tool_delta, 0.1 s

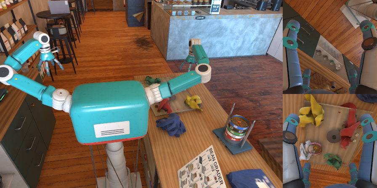R 386 693 1277, 0 100 0, -94 0 34, 126, tips 0 -73 123, 73 0 123, 0 73 123, -72 0 123. L -593 611 1108, 0 100 0, 99 0 17, 126, tips 0 73 123, 73 0 123, 0 -73 123, -73 0 123. Base. Camera 1073, 1 59 81, 100 -2 0

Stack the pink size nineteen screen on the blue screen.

R500500500500500501500t500500501i500500500m500499500r500500500 L499500500 B557500486
